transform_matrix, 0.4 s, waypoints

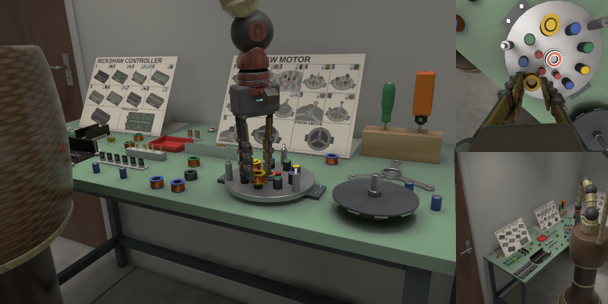R 56 -559 70, 0 -1 -100, 23 -97 1, 32. Base. Camera -678 -414 361, 94 -11 -32, -13 -99 -5
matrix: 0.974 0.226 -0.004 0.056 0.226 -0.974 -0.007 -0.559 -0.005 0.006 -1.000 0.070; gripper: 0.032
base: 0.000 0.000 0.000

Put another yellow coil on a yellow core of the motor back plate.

matrix: 0.974 0.226 -0.004 0.056 0.226 -0.974 -0.008 -0.559 -0.005 0.007 -1.000 0.054; gripper: 0.024
